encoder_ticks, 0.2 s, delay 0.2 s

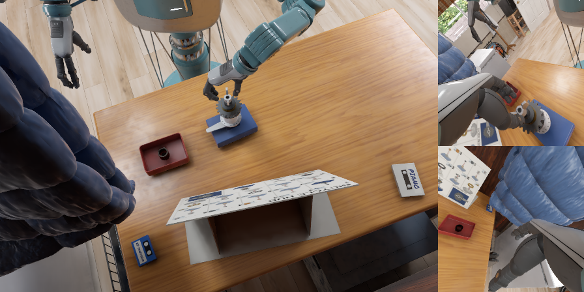R joints 98 36 -73 118 60 -97 75, 501 -118 297, 0 0 -100, 100 0 0, 96, tips 15 -12 123, 21 106 124, 4 106 125. L joints 54 49 -28 96 91 -90 -46, 490 263 194, 0 0 -100, -21 98 0, 39, tips 15 -19 125, 24 -73 126, 6 -72 126. Torso joints 280. Base. Camera 1052 413 988, -44 -16 -88, -14 98 -11
3159,2458,1215,3386,2732,941,2903,96,15,-12,123,21,106,124,4,106,125,2660,2601,1725,3140,3082,1022,1526,39,15,-19,125,24,-73,126,6,-72,126,280,0,0,2048

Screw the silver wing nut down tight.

3159,2457,1215,3386,2732,941,2903,96,15,-12,123,21,106,124,4,106,125,2685,2544,1689,3159,3040,1033,1588,47,15,-16,125,24,-77,126,6,-77,126,280,0,0,2048
